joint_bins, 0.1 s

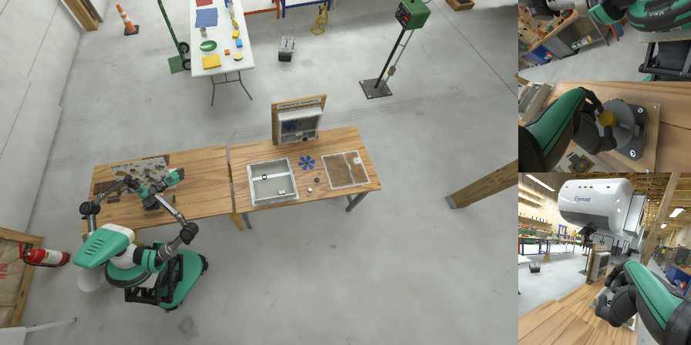R joints 143 53 -88 99 44 -99 90, 598 -323 423, 66 -18 -73, 38 -76 53, 8, tips 18 31 106, 18 64 108, 6 44 74, -9 41 66, -21 39 60. L joints 115 29 -86 82 131 -88 -65, 489 25 131, -1 4 -100, 53 85 3, 17, tips 19 -23 107, 17 -67 108, 6 -45 63, -10 -43 56, -22 -42 51. Torso joints 153. Base. Camera -25 -989 1757, 44 10 -89, 10 -99 -7

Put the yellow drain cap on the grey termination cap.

128 128 128 128 128 128 128 22 128 128 128 128 128 128 128 128 128 128 128 128 128 128 128 127 114 129 111 128 104 94 6 128 128 128 128 128 128 128 128 128 128 128 128 128 128 128 128 128 128 128
